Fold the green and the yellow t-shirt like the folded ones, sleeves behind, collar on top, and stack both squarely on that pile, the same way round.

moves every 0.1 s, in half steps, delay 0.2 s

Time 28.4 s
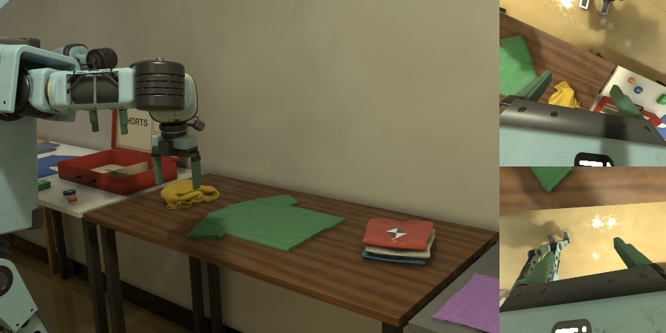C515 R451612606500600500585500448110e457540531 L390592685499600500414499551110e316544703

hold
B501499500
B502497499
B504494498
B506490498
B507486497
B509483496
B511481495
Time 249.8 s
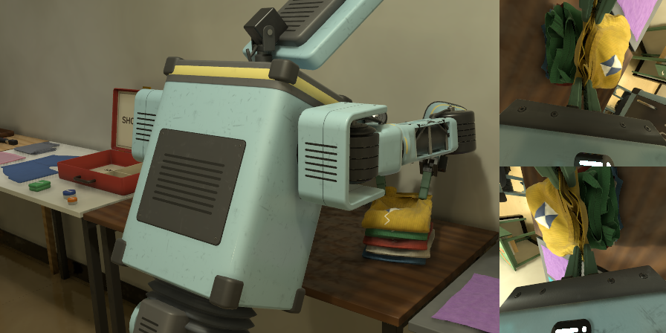C515 R611633617470584454527553580006e611577567 L586633627499583444465447422006e510588658

R503504510 L503506510
R503502508 L503504508
R503502506 L503502506
hold
hold
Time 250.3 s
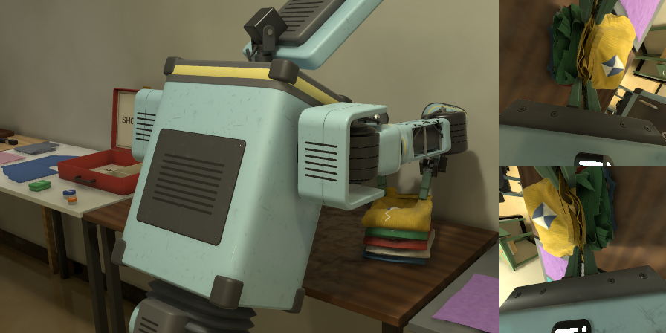C515 R612634620470584455527553580006e608578571 L587634629499583444465447422006e511588656

hold
hold
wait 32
R502500504502500500500 L502500504502500500505
R503500508506500497515 L503500508504500498515
R503500510506500497500 L503500510506500497500
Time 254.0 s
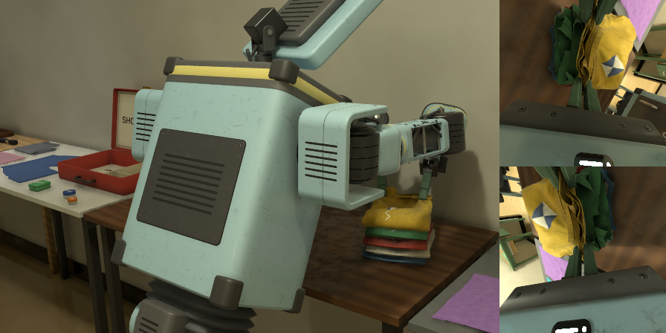C515 R612634620471584455527553580006e608578572 L587634630499583445465448422006e511588656

R505500512506500497524 L503500512506500497511
R505500514506500497500 L505498512506498497500
R506500516506500497500 L506498516506498497500
R506500520512500497500 L508498519512500497500
R508498525516500494503 L510498523516498494500
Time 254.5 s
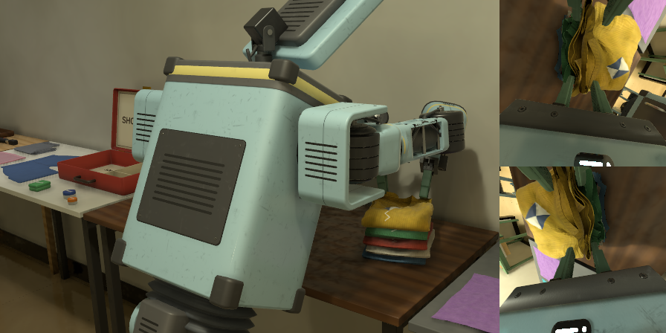C515 R614634623473587459528548583031e607577572 L588634633501586449465452419032e511587657

R511496527518502494500 L510498525518498494500
R511496529518502494500 L509498529518498494504
R510494525517502492500 L510494525518498494500
R508492519517500492500e518482480 L508492519518498494500
R505486510518500494500 L503484510518498494500
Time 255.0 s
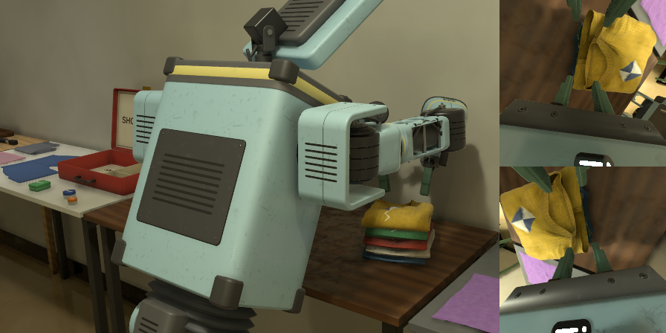C515 R616634630477593473531534589034e608576572 L591633639506592462464467413036e511583657

R502478504518502494500 L500476504517498492500
R500464502518502494500 L500466500517498492500
R498458500518502494500 L500458502518498494500
R500452500518502494500 L500452502516498494500
R500452498516500494500 L500450498516498494500
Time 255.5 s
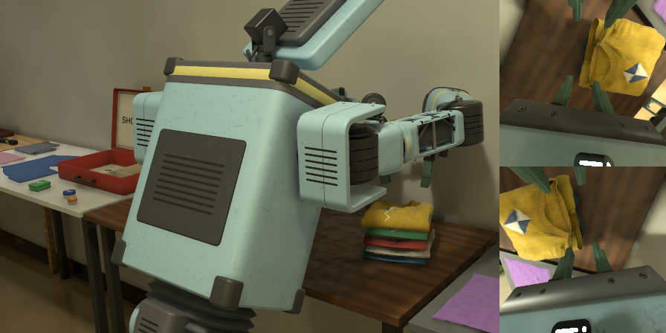C515 R617627632483598489534517593034e614571564 L591627641512597478464484408036e508578660

R497452494514500495500 L495452490514498495500
R492454485510500495500e517470464 L490454483510500497500
R487450471508500497500e519470452 L485452471508500497500
R482448460508500497500e523474444 L480448460508500497500
R477448448508502497500e522474438 L477446450508500497500e496456498
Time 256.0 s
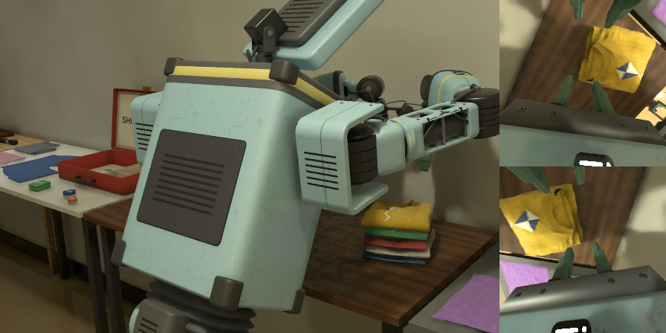C515 R616614630488599501535503594034e620564554 L590614639517598490465497407036e507569662

R475452446508502497500e520476440 L475452446508498497500e496460496
R485466467506500499500 L485468465
R495492488 L493494489
hold
hold
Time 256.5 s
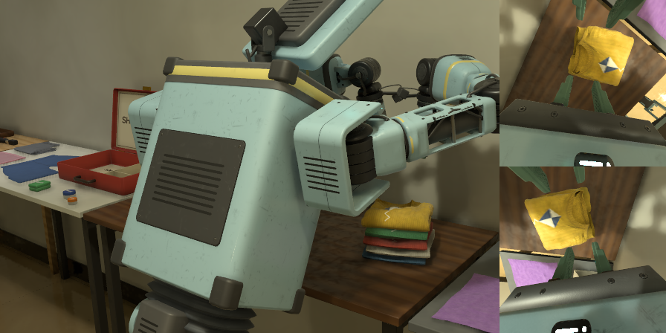C515 R611603619490599508535496593034e625558539 L585603628520598497466504406036e505560662

hold
hold
hold
R500500500 L502500498
hold
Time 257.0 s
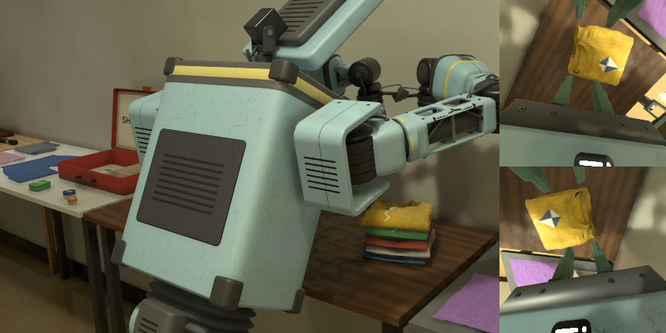C515 R611603619490599508535496593034e625558539 L585603628519598496466503406036e505560662

hold
hold
R486496481500502500511 L482496484500502500509
R472492461500502500520 L465492467500504500518
R465488451500502500500 L458488460
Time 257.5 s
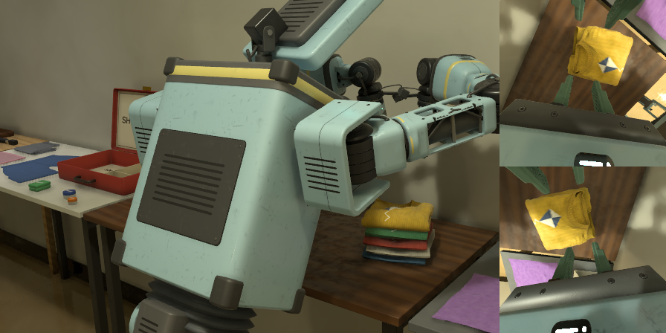C515 R610603619490599508536496593034e625558539 L585602628519598496466503406036e505560662

R465490453500504500510 L458490462502502502510
R467492455e505490465 L458492462500504502500
R467492453498504500509 L458490462500504500509
R465490453 L458490462500504500500
R465490453500502500509 L458492460500504502509
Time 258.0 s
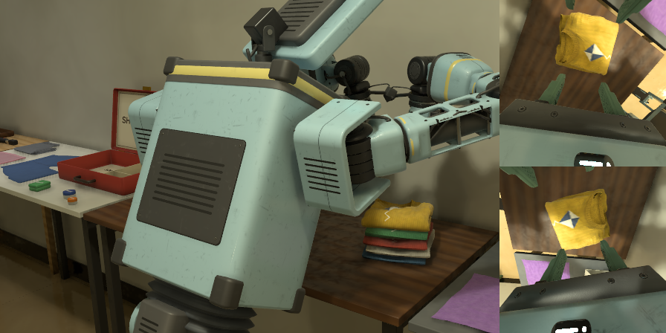C515 R601600606491599508538496592070e627557530 L574600617519598496462504407070e502558664

R467488453500502500500 L460490460
R467490455500504502509 L460490462500502500509
R466490455e499492472 L458490462498504500500
R466490455500502500510e499486468 L458490460498504500510
R465490453498504500500 L458490462
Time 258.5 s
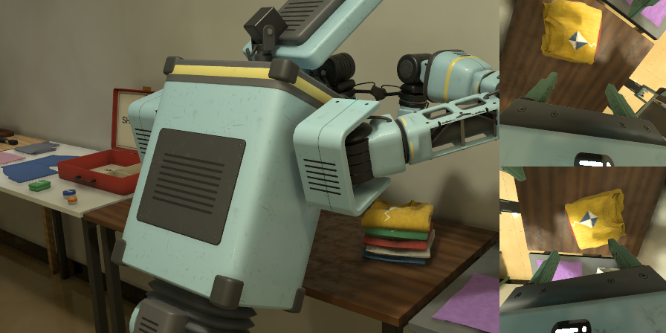C515 R592597594490599509541496591091e628555521 L563597606519598496460504409091e500555664

R467490453498504500509 L460490460500504502509
R467492453 L460492460500504502500
R470490457500502500500 L462492463
R479494474 L476494478500502500500
hold
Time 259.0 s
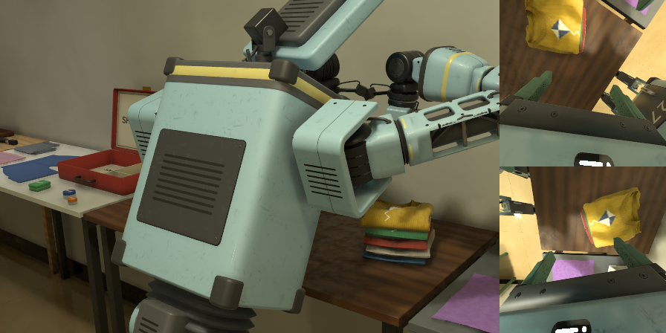C515 R583595581491599509543496590110e628553513 L552594596519598495457504410110e501552663

hold
hold
hold
hold
hold
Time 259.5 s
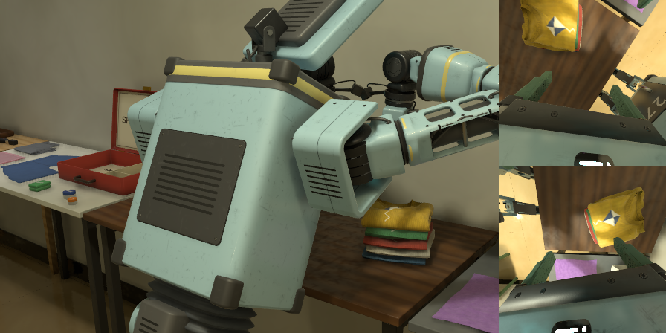C515 R581594579491599509544496590110e628553511 L550594594519598495456504410110e501551662

hold
hold
hold
hold
hold
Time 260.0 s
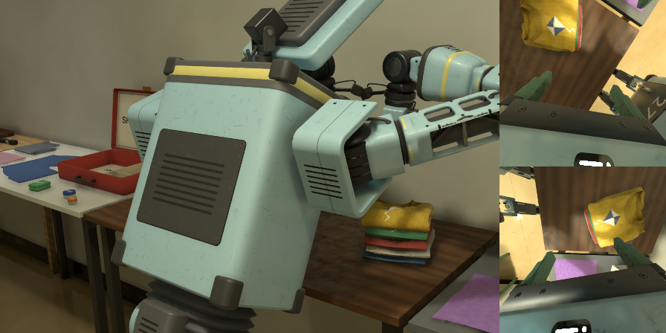C515 R581594579491599508544496590110e628553511 L550594594519598495456504410110e501551662

hold
hold
hold
hold
hold
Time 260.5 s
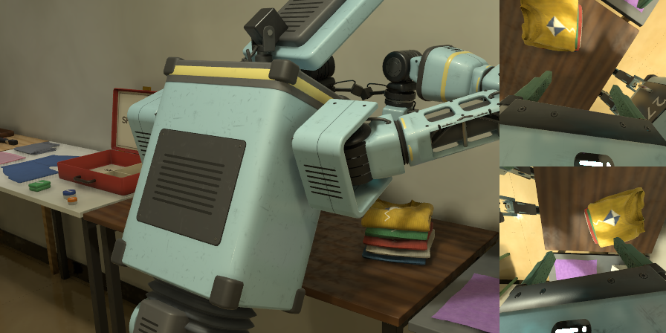C515 R581594579491599508544496590110e628553511 L550594594519598495456504410110e501551662

done
